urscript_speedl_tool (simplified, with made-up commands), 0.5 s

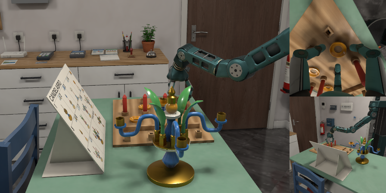R 148 516 1479, 0 100 0, 42 0 -91, 74, tips 0 -45 153, 39 23 153, -39 22 153. Base. Camera 571, 0 32 95, 100 1 0

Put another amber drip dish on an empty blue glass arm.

speedl(in_tool([0.000, 0.001, 0.050, 0.00, 0.00, 0.00]), a=5)
rq_move(128)
set_thumb([0.000, 0.000, 0.000])
set_index([0.000, 0.000, 0.000])
set_middle([0.000, 0.000, 0.000])
set_base([0.000, 0.000, 0.000])
